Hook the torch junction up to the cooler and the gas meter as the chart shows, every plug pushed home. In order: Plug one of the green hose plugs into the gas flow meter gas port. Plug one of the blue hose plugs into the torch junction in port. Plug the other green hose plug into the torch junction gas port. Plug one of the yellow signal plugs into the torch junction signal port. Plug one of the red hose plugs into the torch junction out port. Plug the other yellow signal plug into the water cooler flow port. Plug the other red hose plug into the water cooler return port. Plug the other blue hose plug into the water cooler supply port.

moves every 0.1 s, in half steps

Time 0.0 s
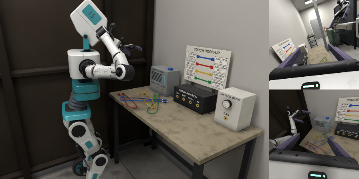C519 R479546599538550578578529444128e488561500 L502558677545507411412518457128e445612700

hold
B500500499
B500500495
B500500490
B500500484
B500500479
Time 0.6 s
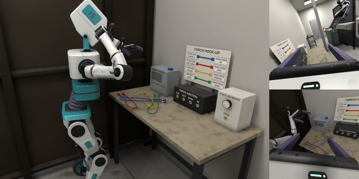C519 R479546597540550577576529442128e485561498 L504558674542507410410518459128e448612698

B500500474
B500500469
L501500498 B500500464
R499500498 B500500460
B501500456
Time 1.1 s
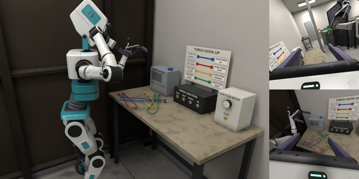C519 R478546587549550572568529433128e472561488 L512558661531507405406518471128e459612691

B501500451
B500500446
B500500443
B500500439
B500500435
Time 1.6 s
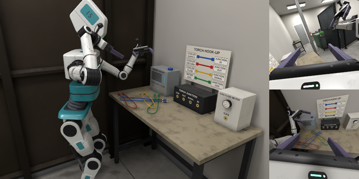C519 R473546571563550560553529420128e446561475 L522558636510507401402519491128e476612677

B500500432
B501500429
B501500426
B500500423
L499500498 B500500421
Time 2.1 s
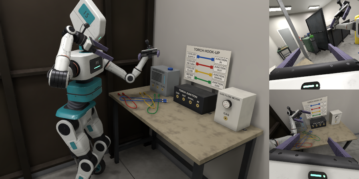C519 R461546552577550541529529409128e410561467 L527558601483507402403518518128e494612653

B500500419
L500500500500500500500 B501500418
B501500417
B501500415
B500500414
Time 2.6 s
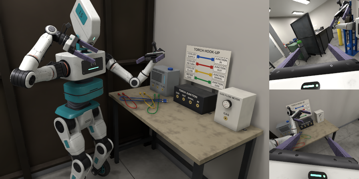C519 R443546535586550515500529404128e367561470 L520558561453507412414518547128e505612621

B500500414
R498500501 B500500414
B501500414
B501500414
B500500415
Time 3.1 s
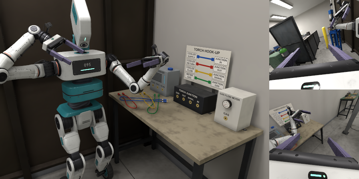C519 R418546524586550486469529409128e326561487 L500558524427507432434518573128e505612586

B500500416
R500500500 B500500418
B501500419
B501500421
B500500424
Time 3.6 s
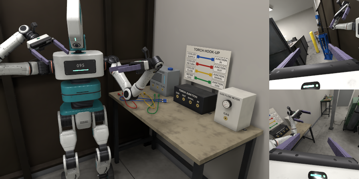C519 R393546522577550461443529423128e294561515 L471558497410507458459518589128e495612554

B500500427
B500500429
B501500432
B501500436
B500500439
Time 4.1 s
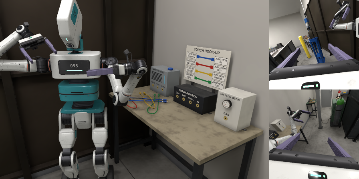C519 R372546526564550442425529441128e275561546 L440558482402507483484518597128e478612530

B500500443
B500500447
R502500499 L502500499 B500500451
B500500456
B501500460
